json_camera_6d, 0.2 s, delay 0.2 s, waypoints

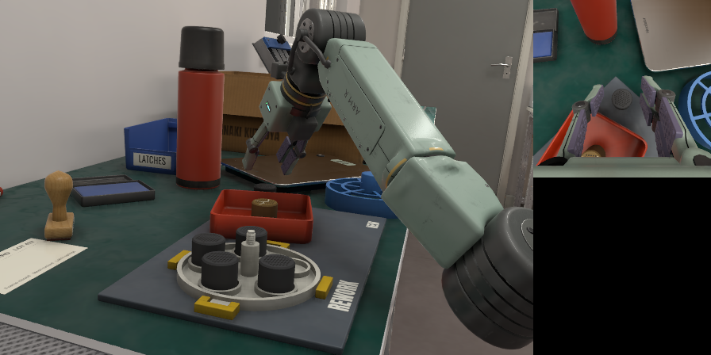R 3 -30 834, -32 60 74, 90 -5 42, 53. Camera 247, 6 -97 -23
{"arm": {"position": [0.003, -0.030, 0.834], "rotation": [-0.287, -0.801, 0.526, 0.904, -0.046, 0.424], "gripper": 0.053}}

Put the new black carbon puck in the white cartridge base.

{"arm": {"position": [0.001, -0.019, 0.838], "rotation": [-0.290, -0.797, 0.529, 0.902, -0.043, 0.429], "gripper": 0.053}}
